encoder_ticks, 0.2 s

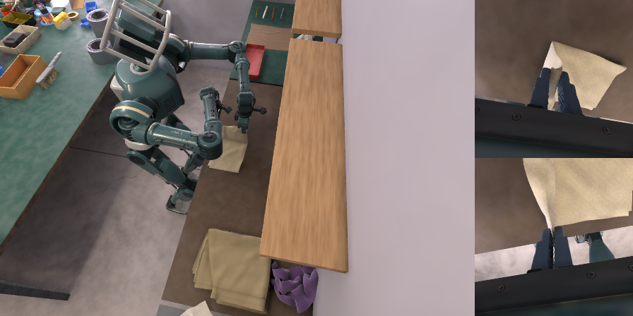R joints 92 11 -98 121 79 -86 111, 311 19 912, 17 0 -99, 0 -100 0, 4. L joints 86 18 -91 94 87 -88 -103, 439 16 911, 0 0 -100, 0 -100 0, 13. Torso joints 374. Base. Camera 548 -772 1929, -9 52 -85, 98 18 0
3094,2168,934,3419,2942,1067,3309,4,3030,2247,1015,3119,3033,1044,873,13,374,0,0,2048

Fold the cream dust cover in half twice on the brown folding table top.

3096,2172,936,3423,2945,1065,3308,5,3032,2243,1017,3116,3034,1042,875,7,374,0,0,2048
